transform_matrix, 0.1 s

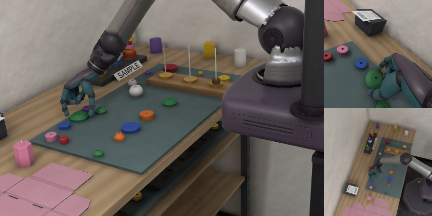R 669 57 872, -11 24 -96, 91 42 0, 39, tips 15 9 125, 15 83 125, 6 44 74, -10 40 65, -22 39 59. Base. Camera -330 1080 1504, 51 -75 -41, -84 -54 -7
matrix: -0.401 0.909 -0.115 0.669 0.875 0.417 0.245 0.057 0.270 -0.002 -0.963 0.872; gripper: 0.039; thumb: 0.015 0.009 0.125; index: 0.015 0.083 0.125; middle: 0.006 0.044 0.074; ring: -0.010 0.040 0.065; little: -0.022 0.039 0.059
base: 0.000 0.000 0.000

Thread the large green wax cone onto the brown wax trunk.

matrix: -0.401 0.909 -0.113 0.669 0.875 0.417 0.245 0.057 0.270 -0.001 -0.963 0.865; gripper: 0.040; thumb: 0.015 0.010 0.124; index: 0.015 0.085 0.125; ring: -0.010 0.041 0.066
